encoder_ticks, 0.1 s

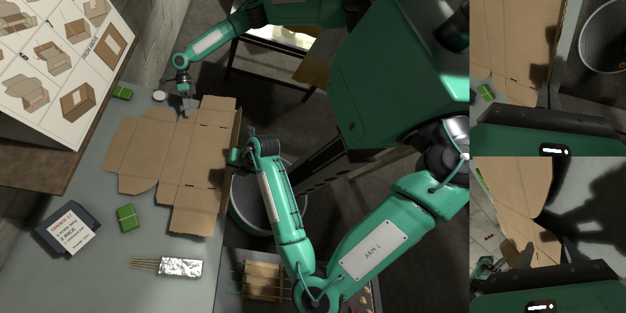R joints 43 44 -72 67 125 -63 2, 565 -234 46, -12 79 -60, -18 -61 -77, 60. L joints 48 35 -79 122 42 -91 -25, 437 84 154, 20 -5 -98, -94 28 -21, 3. Torso joints 801. Base. Camera 635 343 876, -26 -38 -88, -96 14 23
2542,2551,1227,2816,3474,1337,2065,60,2595,2441,1145,3438,2527,1017,1769,3,801,0,0,2048

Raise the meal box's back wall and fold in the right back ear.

2544,2550,1225,2816,3470,1338,2069,45,2582,2446,1137,3435,2501,1036,1769,0,801,0,0,2048
